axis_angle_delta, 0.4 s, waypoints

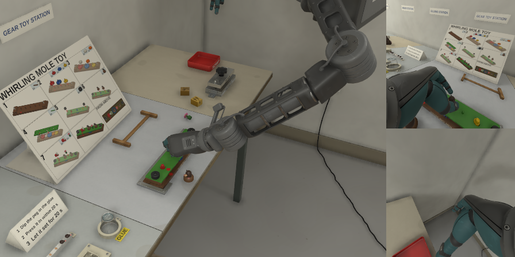R 560 25 201, -1 32 -95, 74 -64 -22, 72, tips 15 -12 123, 16 105 124, 6 44 75, -10 40 66. L 177 680 63, 61 -35 -71, -52 -85 -3, 12, tips 18 -28 124, 16 -66 125, 7 -44 65, -10 -42 58. Base. Camera -514 1403 862, 52 -61 -59, -75 -66 1

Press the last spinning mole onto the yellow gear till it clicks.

right position: 0.0 0.0 0.0; gripper: 7.2; thumb: 0.0 0.0 0.0; index: 0.0 0.0 0.0; middle: 0.0 0.0 0.0; ring: 0.0 0.0 0.0
left position: -0.2 0.1 1.6; rotation: 0.57 0.36 -0.74 15.9; gripper: 1.5; thumb: -0.2 0.1 0.0; index: -0.1 -0.2 0.0; middle: -0.1 0.1 0.7; ring: 0.0 0.2 0.8
base: 0.0 0.0 0.0
